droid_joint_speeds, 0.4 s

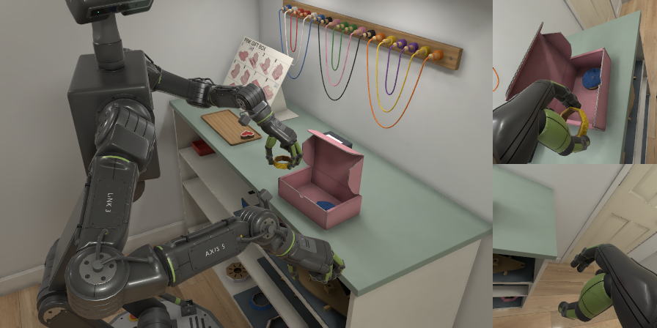R joints -39 68 26 124 47 -48 46, 394 -400 924, 13 15 -98, 97 -20 10, 62, tips 15 8 124, 24 85 126, 7 85 126, -10 41 66, -21 39 60. L joints 53 33 -62 115 41 -77 36, 461 45 940, 1 0 -100, -84 55 -1, 48, tips 14 -13 125, 24 -72 125, 6 -80 126, -10 -43 56, -22 -42 51. Torso joints 460. Base. Camera 106 -1045 1614, 19 84 -51, 97 -23 -2

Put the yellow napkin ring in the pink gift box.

[0.00, 0.00, 0.00, 0.01, 0.00, -0.01, 0.00, 0.35, 0.000, 0.000, 0.000, 0.000, 0.000, 0.000, 0.000, 0.000, 0.000, 0.000, 0.000, 0.000, 0.000, 0.000, 0.000, 0.05, -0.48, -0.11, -0.30, -0.51, -0.40, 0.71, 0.65, 0.000, 0.000, 0.000, 0.000, 0.000, 0.000, 0.000, 0.000, 0.000, 0.000, 0.000, 0.000, 0.000, 0.000, 0.000, -0.001, 0.000, 0.000, 0.000]
